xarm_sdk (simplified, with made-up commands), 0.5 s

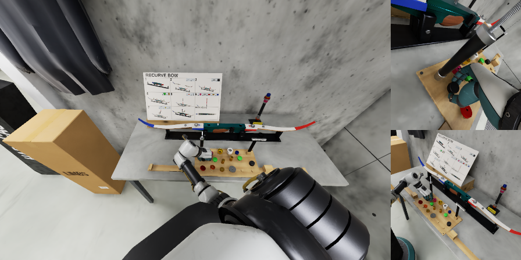R 389 -340 17, 0 0 -100, -16 -99 0, 29, tips 15 25 124, 24 69 125, 6 69 125, -10 40 66, -21 39 60. Base. Head -34 47. Camera 57 -48 756, 56 -38 -73, -57 -82 0
arm.set_servo_cartesian([388.7, -339.8, 16.5, 179.8, -0.1, -9.2])
arm.set_gripper_position(254)
arm.move_thumb(15.4, 25.1, 124.2)
arm.move_index(23.6, 68.8, 125.4)
arm.move_middle(6.2, 68.9, 125.4)
arm.move_ring(-9.9, 40.2, 66.1)
arm.move_little(-21.3, 39.1, 59.7)
base.move(0.0, 0.0, 0.0)
head.move(-34.4, 47.0)

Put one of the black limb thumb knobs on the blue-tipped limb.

arm.set_servo_cartesian([388.8, -339.8, 16.9, 179.7, -0.1, -9.1])
arm.set_gripper_position(97)
arm.move_thumb(15.8, 34.4, 122.4)
arm.move_index(23.3, 63.6, 124.6)
arm.move_middle(6.3, 63.4, 124.2)
arm.move_ring(-9.9, 40.2, 64.1)
arm.move_little(-21.3, 39.1, 57.6)
